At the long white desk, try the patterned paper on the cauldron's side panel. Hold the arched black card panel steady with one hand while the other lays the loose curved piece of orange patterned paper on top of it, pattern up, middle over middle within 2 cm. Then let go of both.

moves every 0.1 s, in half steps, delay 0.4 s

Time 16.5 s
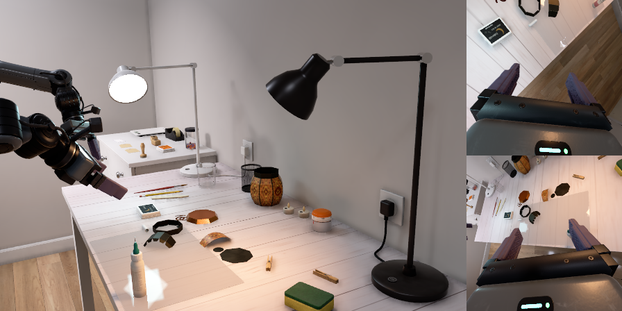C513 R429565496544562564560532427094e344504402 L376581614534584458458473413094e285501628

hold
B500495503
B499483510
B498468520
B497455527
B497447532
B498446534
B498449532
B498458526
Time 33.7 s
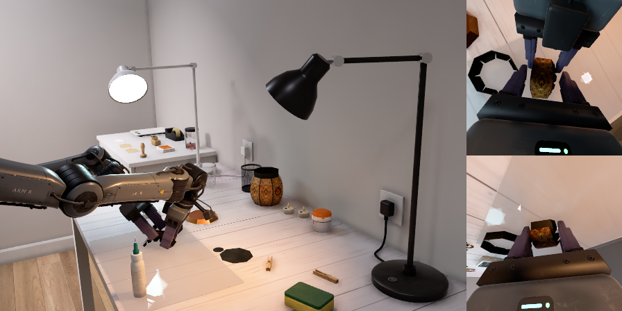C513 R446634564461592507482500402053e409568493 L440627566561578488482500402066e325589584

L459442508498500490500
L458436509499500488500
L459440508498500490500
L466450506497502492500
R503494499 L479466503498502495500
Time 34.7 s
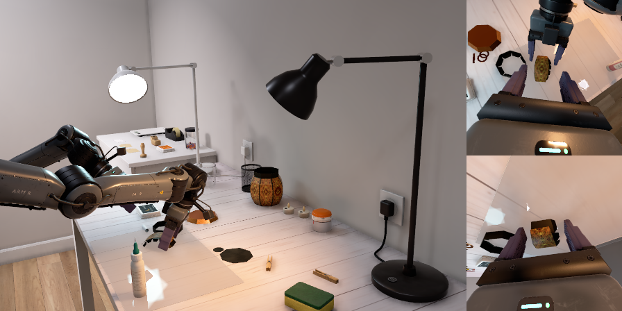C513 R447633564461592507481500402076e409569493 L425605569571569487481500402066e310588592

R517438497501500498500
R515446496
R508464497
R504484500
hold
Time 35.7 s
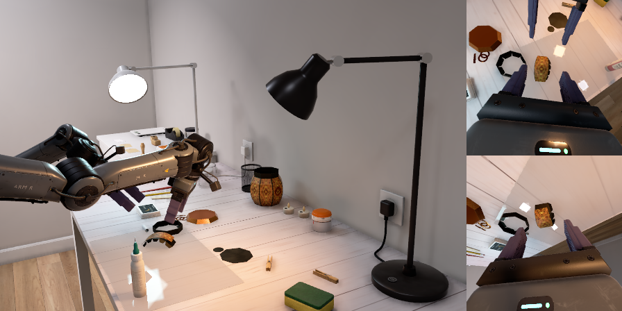C513 R452613563462592508481501402076e410565494 L425605569571569486481500402066e310589592

hold
hold
hold
hold
hold
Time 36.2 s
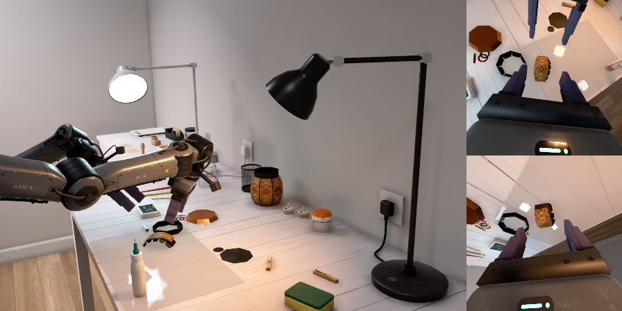C513 R452613563462592508481501402076e410565494 L425605569571569486481500402066e310589592

hold
hold
hold
hold
hold
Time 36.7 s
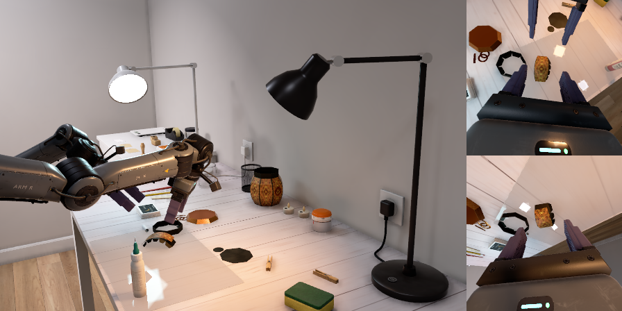C513 R452613563462592508481501402076e410565494 L425605569571569486481500402066e310589592

done
